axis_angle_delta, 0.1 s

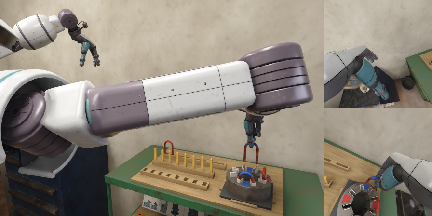R 694 -696 218, -1 -1 -100, 94 -34 0, 0, tips 22 48 153, 24 72 154, 9 55 82. L 771 180 592, 0 0 -100, -100 0 0, 119, tips 21 14 152, 30 -130 154, 6 -130 154. Base. Camera -310 -597 582, 93 30 -20, 30 -95 -3

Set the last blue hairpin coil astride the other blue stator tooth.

right position: 0.2 -0.1 -0.4; rotation: 0.00 0.00 1.00 1.5; thumb: 0.0 0.4 -0.1; index: 0.1 -0.5 -0.1; middle: 0.0 0.0 0.0
